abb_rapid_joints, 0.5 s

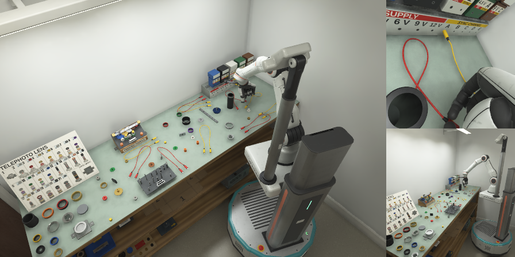R joints -7 26 107 -50 46 58, 623 -5 866, -25 0 -97, 76 -61 -20, 0, tips 24 52 155, 26 80 156, 9 63 89, -14 60 80, -31 59 72. Torso joints 513. Base. Camera -702 665 2110, 68 -14 -72, -26 -96 -7
MoveAbsJ [-6.6,26.1,107.4,-50.4,46.0,58.1], vmax, fine, tool0;
g_MoveTo 0.0;
Set_thumb [24.2,52.5,154.5];
Set_index [26.3,79.6,156.2];
Set_middle [9.2,62.8,89.5];
Set_ring [-14.0,59.5,80.2];
Set_little [-31.0,59.5,72.5];
Set_torso [513.0];
Set_base [0.0,0.0,0.0];

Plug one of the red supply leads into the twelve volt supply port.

MoveAbsJ [2.9,25.1,99.8,-27.5,47.8,7.8], vmax, fine, tool0;
Set_thumb [26.5,63.0,149.3];
Set_index [28.2,70.3,151.2];
Set_middle [9.3,63.7,89.2];
Set_ring [-15.0,61.5,79.2];
Set_little [-30.3,59.1,72.3];
Set_base [0.0,0.1,0.0];
